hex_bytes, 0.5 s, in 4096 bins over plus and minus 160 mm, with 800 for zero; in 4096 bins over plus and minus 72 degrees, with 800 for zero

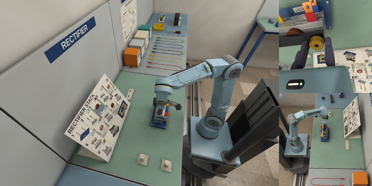R 100 651 470, 0 100 0, -19 0 -98, 39. Base. Camera 1684, -2 73 69, 100 3 0

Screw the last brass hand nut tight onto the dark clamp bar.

8B67A780080380525C767800800800
